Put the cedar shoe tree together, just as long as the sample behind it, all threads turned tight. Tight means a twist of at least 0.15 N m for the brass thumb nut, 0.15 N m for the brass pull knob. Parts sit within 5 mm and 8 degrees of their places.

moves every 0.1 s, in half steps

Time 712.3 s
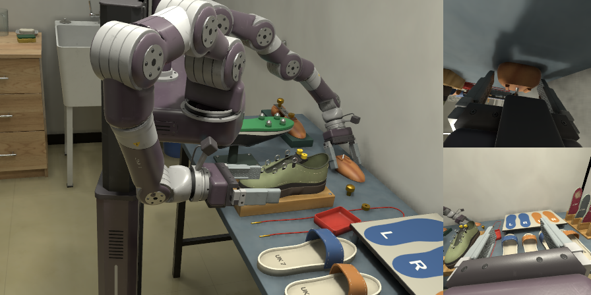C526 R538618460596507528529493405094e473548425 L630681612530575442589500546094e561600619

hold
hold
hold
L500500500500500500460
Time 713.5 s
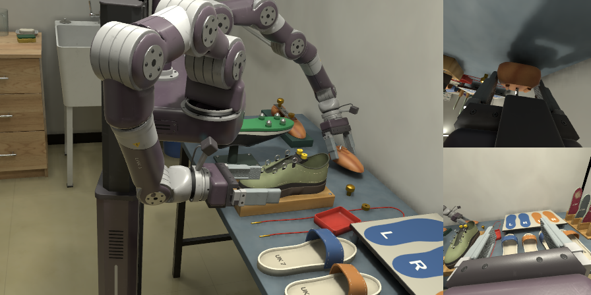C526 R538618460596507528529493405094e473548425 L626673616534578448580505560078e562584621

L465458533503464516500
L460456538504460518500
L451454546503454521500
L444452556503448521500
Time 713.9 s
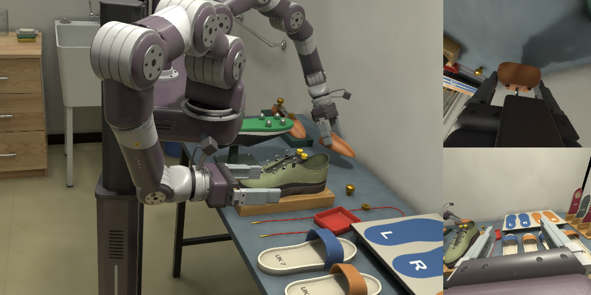C526 R538618460596507528529493405094e473548425 L616664625538584462555513583078e558564623

L437454561503442521500
L430454564504438523500
L422460566505436522500
L419466565505436520500
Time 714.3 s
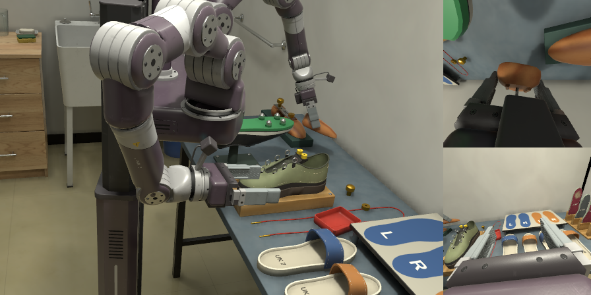C526 R538618460596507528529493405094e473548425 L600655639539591483508515599078e550547626

L415472564506434517500
L411478562507434516500
L406484560507432516500
L402490555507432515500
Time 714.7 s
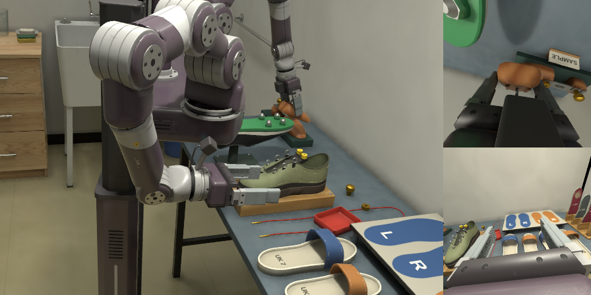C526 R538618460596507528529493405094e473548425 L580650653531595505457509590078e541536627

L398494550509432511500
L395498545511434510500
L391504540511434510500
L391510536513436510500
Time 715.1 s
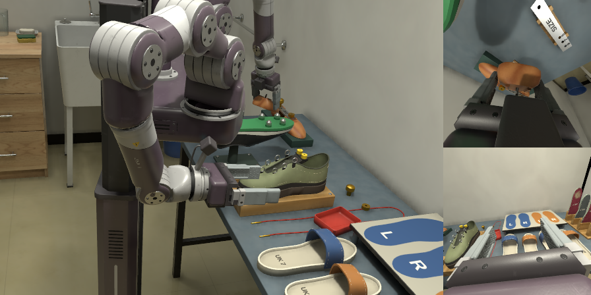C526 R538618460596507528529493405094e473548425 L556651662517595525419500558078e531533626

L389516532517436508500
L389520526518436505500
Re499500498 L388526519518436505500e461536480
Re498500496 L390532514520438504500e477534504
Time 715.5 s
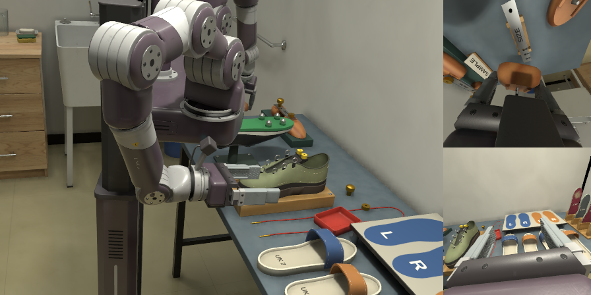C526 R538618460596507528529493405094e473548424 L531657668498592540401492513078e520540620

L396538512523442503500
L398544508525444502500
L401552505525444502500
L408556504527446501500
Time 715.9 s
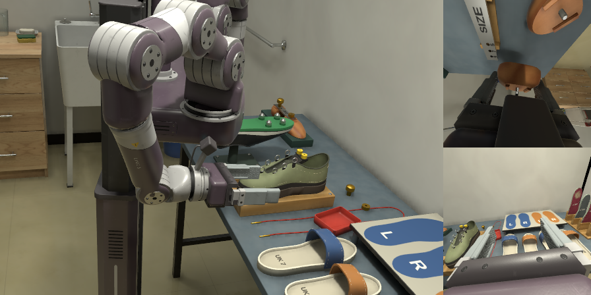C526 R538618460596507528529493405094e473548424 L508667669477584550405493469078e516550625

L418558504527454501500
L433556502522462501500
L454548501515474500500e502560549
L478536501509486500500
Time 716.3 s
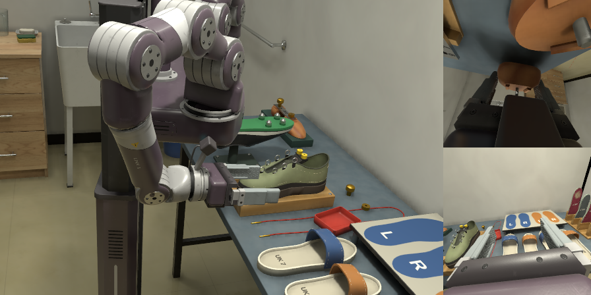C526 R538618460596507528529493405094e473548424 L495679670464576554416499446078e515566633

L494526501
L501512502
L502504499
hold
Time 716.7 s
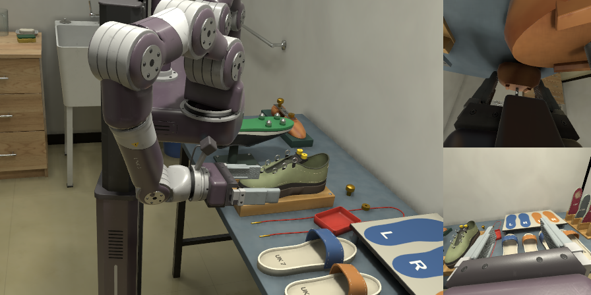C526 R538618460596507528529493405094e473548424 L495682670463576554417499445078e515570635

hold
hold
L502500499502500499516
hold
L500498500500500500500
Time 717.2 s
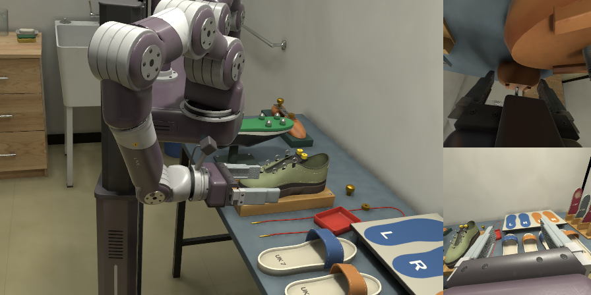C526 R538618460596507528529493405094e473548424 L495682670464575555417500445094e515570635

hold
L504494498
L505486496
L506472493
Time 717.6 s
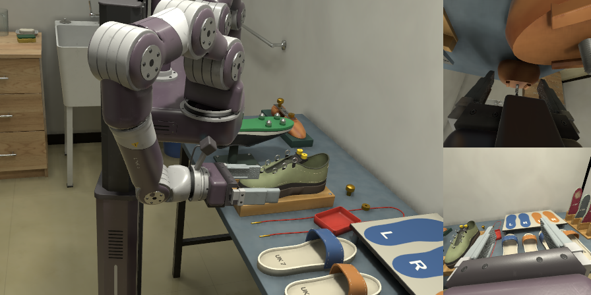C526 R538618460596507528529493405094e473548424 L495680670464576555417500445094e515568634

L508454490
Re501500502 L506440493e507442501
L499434503
L494442511
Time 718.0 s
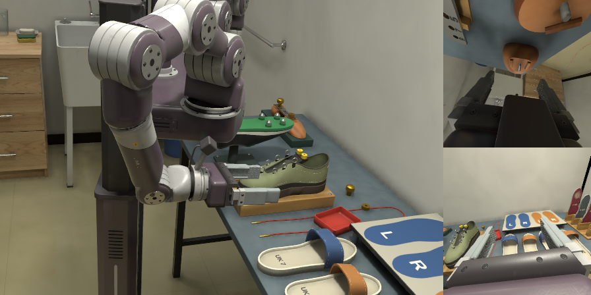C526 R538617460596506528529493405094e473548424 L496668668464576555417500445094e516556634

L492458512
L495474509
hold
hold
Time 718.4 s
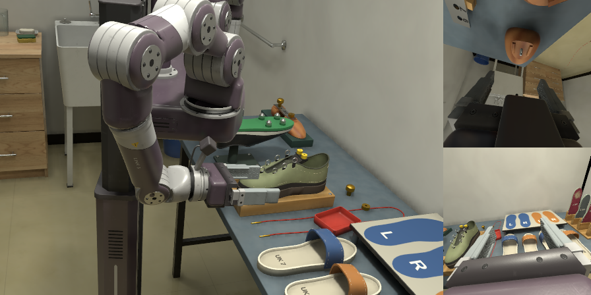C526 R538618460596507528529493405094e473548424 L495662670464576555417500445094e514550633

L501500502
hold
B499501503
B498504510
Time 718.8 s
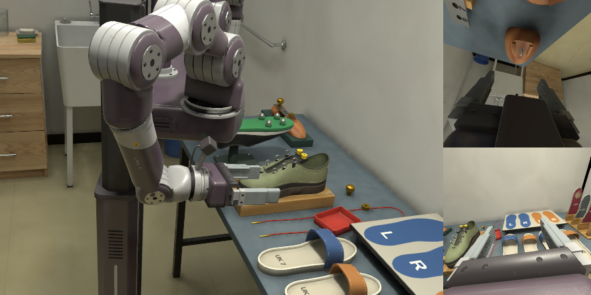C526 R538618460596507529529493405094e473548424 L494662670464575555417500444094e514550634

B496508521
B493512533
B491516543
B489519552
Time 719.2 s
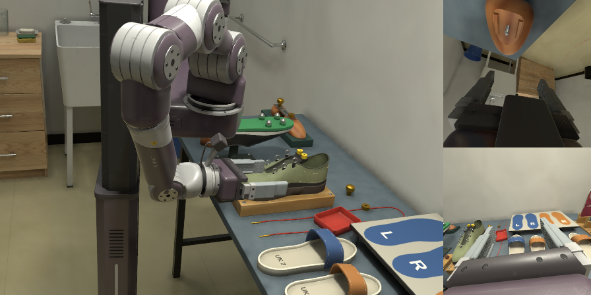C526 R542618470592507538538493408094e481548428 L479662675459575551422500437094e502550640

B487522560
B486524566
B485526571
B484526574
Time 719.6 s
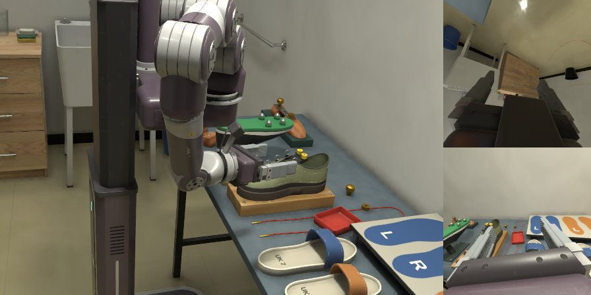C526 R547618492583507556556493417094e495548439 L443662680449576541437500423094e473550651

B484527576
B483528577
B484526573
B485525569
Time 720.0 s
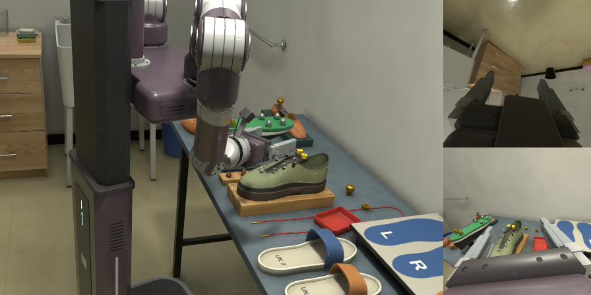C526 R547618516570507571572493431094e509548455 L407662678442576530454500411094e438550655

L502498499 B486523564
B488521557
B490518550
B492515541
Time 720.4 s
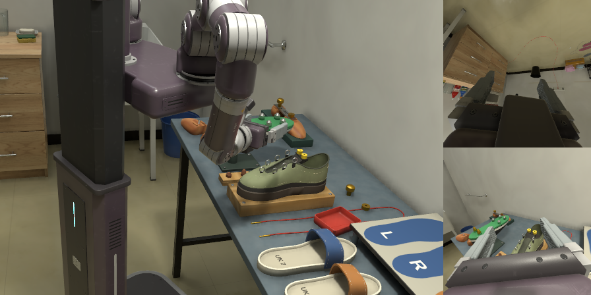C526 R543617538553507584584492447094e517548469 L372662668437576517473500404094e411550653

B493511531
B496507520
hold
hold
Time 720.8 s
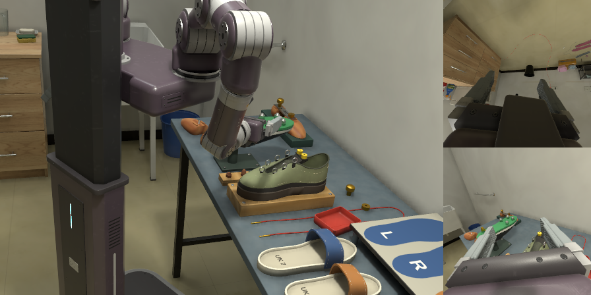C526 R540617545548507588588492453094e520548474 L361662664436576513480500402094e402550651

hold
hold
hold
hold
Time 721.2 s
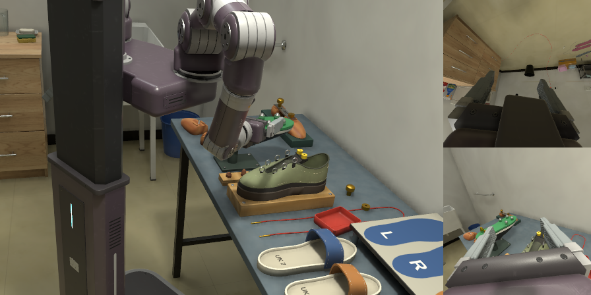C526 R541618545548507588588493453094e520548474 L362662664436575513480500402094e402550652

R502494504495494494500
R508488507489486485500
R512482512484478474500
R514478518478470466500
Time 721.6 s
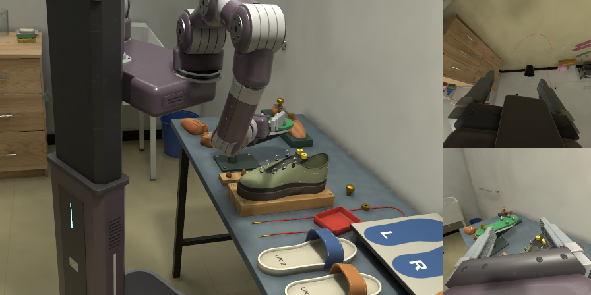C526 R542615546540508591590479463094e526544477 L362662664436576513480500402094e402550652

R516476521478464460500
R515478524479462457500
R514484527482462455500
R514486531484460455500
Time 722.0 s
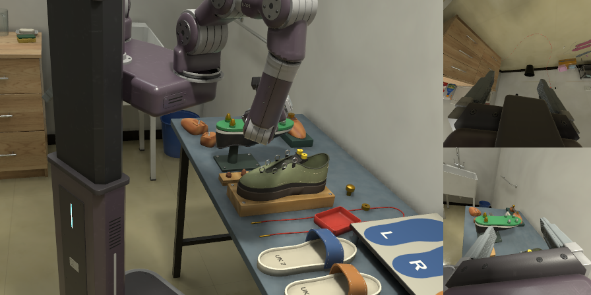C526 R545611551516515598584446495094e540533489 L362662664436575513480500402094e402550652

R513490534487460451500
R508494538489460450500
R505496540492460449500
R501498541494458448500
